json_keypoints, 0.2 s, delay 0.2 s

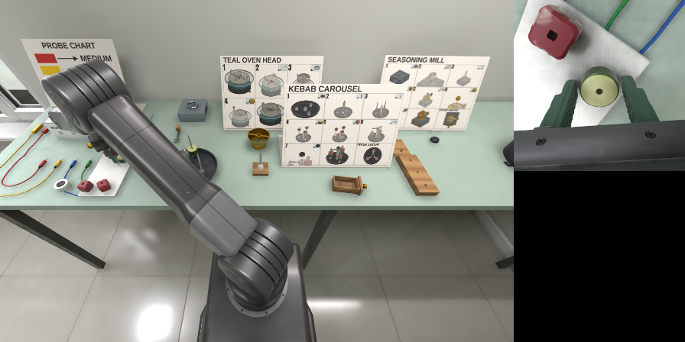R 499 524 889, 0 0 -100, 61 -79 0, 48. Base. Head 0 50. Camera -92 3 1506, 64 0 -77, 0 -100 0
{"arm": {"points": [498.9, 523.8, 1008.9, 478.1, 550.7, 888.9, 519.8, 497.1, 888.9]}, "base": [0.0, 0.0, 0.000], "head": [-0.001, 0.873]}

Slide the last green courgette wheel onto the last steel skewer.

{"arm": {"points": [498.8, 523.7, 1008.7, 482.3, 545.1, 888.8, 515.5, 502.6, 888.7]}, "base": [0.0, 0.1, 0.000]}
